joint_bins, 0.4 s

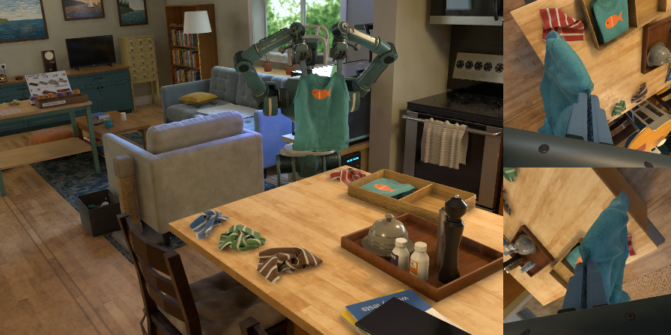R joints 141 26 -86 86 115 -101 -26, 410 -77 478, 42 8 -90, -90 -1 -43, 3. L joints 142 26 -89 86 116 -99 -27, 416 79 476, 43 -9 -90, 90 0 43, 3. Torso joints 457. Base. Camera 2636 -400 843, -94 3 -33, 5 100 -5

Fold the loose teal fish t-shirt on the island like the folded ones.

128 128 128 128 128 128 128 7 128 128 128 128 128 128 128 2 128 140 99 136
